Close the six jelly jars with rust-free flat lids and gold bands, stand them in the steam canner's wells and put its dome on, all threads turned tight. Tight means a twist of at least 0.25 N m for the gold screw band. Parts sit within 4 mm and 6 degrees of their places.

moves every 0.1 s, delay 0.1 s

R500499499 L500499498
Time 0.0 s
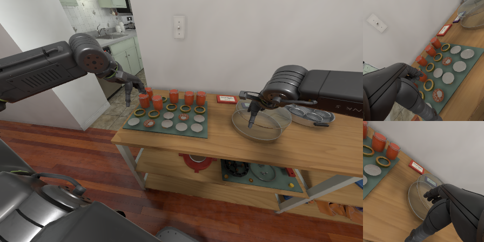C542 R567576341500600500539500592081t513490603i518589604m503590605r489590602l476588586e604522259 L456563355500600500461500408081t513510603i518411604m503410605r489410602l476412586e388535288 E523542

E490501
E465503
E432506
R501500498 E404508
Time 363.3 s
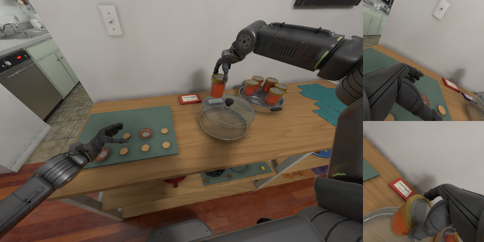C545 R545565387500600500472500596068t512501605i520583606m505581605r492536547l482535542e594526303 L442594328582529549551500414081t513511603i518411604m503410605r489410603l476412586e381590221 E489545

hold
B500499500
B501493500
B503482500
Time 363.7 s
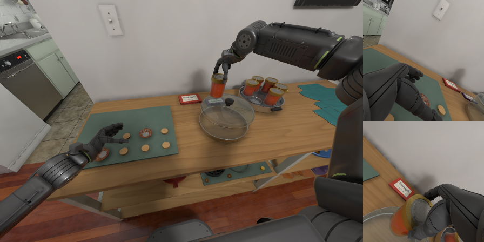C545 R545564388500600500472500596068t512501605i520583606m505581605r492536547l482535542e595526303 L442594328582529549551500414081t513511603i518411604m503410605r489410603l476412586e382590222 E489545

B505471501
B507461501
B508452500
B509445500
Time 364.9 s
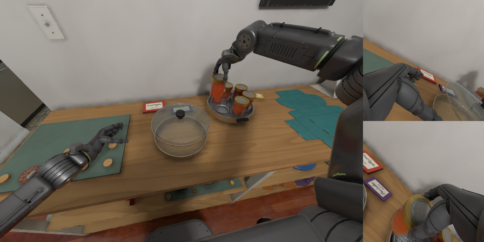C545 R545565387500600500472500596069t512501605i520583606m505581605r492536547l482535542e594525302 L441594328582529549551500414081t513511603i518411604m503410605r489410603l476412586e380590221 E489545

B506467500
B504477500
B502488500
hold
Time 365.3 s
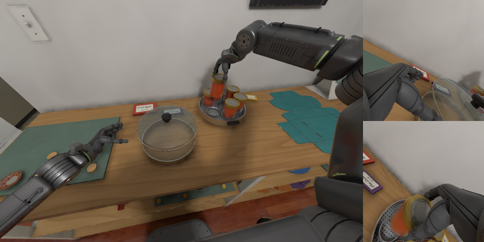C545 R545565387500600500472500596068t511501605i520583606m505581605r492536547l482535542e593525302 L441594328582529549551500414081t513511603i518411604m503410605r489410603l476412586e380589220 E489545

hold
R499497498
hold
hold
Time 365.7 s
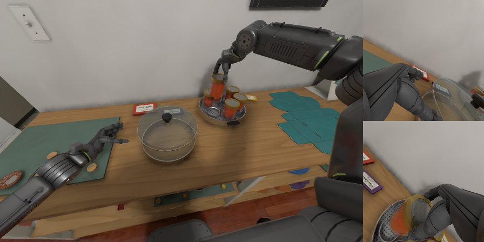C545 R545565387500600500472500596068t512501605i520583606m505581605r492536547l482535542e594526303 L442594328582529549551500414081t513511603i518411604m503410605r489410603l476412586e381590221 E489545

hold
hold
hold
hold
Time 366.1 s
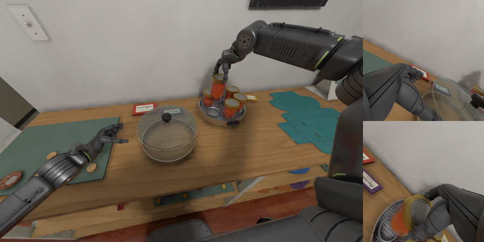C545 R545565387500600500472500596068t512501605i520583606m505581605r492536547l482535542e595526303 L442594328582529549551500414081t513511603i518411604m503410605r489410603l476412586e381590221 E489545

hold
R500499499500504500500
R500501499500508500500
R500504498500516500500
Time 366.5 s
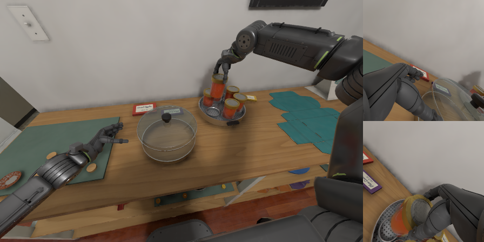C545 R545565388500600500475500597068t511501605i520583606m505581605r492536547l482535542e594525303 L442594328582529549551500414081t513511603i518411604m503410605r489410603l476412586e381590221 E489545

R501506498500523500500
R501508498500531500500
R501510498501537500500e481488507
R501511498501541499500e475488510
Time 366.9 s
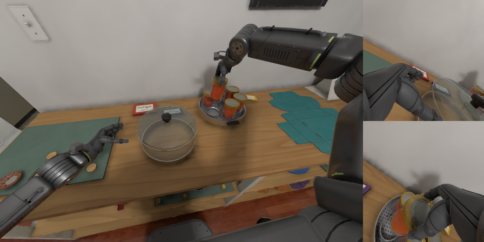C545 R546569387499600499509501600068t511501605i520583606m505581605r492536547l482535542e591523304 L442594328582529549551500414081t513511603i518411604m503410605r489410603l476412586e381590221 E489545

R501512498501541499500e472491512
R501515499500537499500e472496513
R501520499500531499500e475501513
R501526499500522499500e481506512
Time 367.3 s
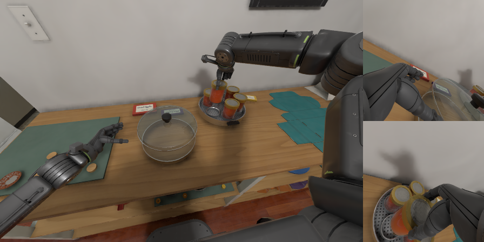C545 R546576387500600500554500584068t512501605i520583606m505581605r492536547l482535542e582521308 L442594328582529549551500414081t513511603i518411604m503410605r489410603l476412586e381590221 E489545

R501530498500514500500e488511511
R501529498e493512509
R501527498e496511507
R501520498
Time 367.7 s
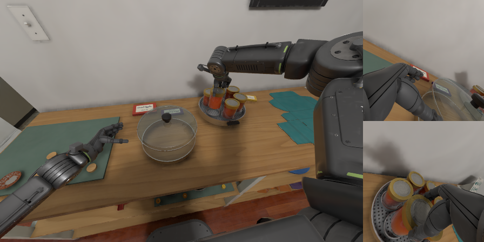C545 R546585387500600500561500579068t512501605i520583606m505581605r492536547l482535542e580524310 L442594328582529549551500414081t513511603i518411604m503410605r489410603l476412586e381590221 E489545

R500513498
R500505499
R500501499
hold
